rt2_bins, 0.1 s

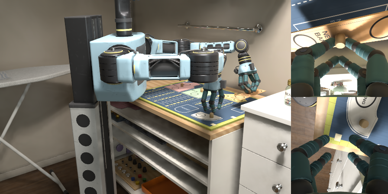R 403 64 88, 0 0 -100, 50 86 0, 32, tips 19 -24 131, 19 24 131, -19 24 131, -19 -24 131. L 602 308 94, 21 -35 -91, 86 51 0, 12, tips 19 15 130, 19 -13 131, -19 -7 129, -19 4 129. Base. Camera 320 -1094 506, -16 94 -31, 99 16 -4

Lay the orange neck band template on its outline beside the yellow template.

0 128 128 128 128 128 128 182 128 128 128 128 128 128 128 128 128 128 128 128 129 123 118 128 128 126 255 128 128 128 128 128 128 128 128 128 128 128 128 128 128 128
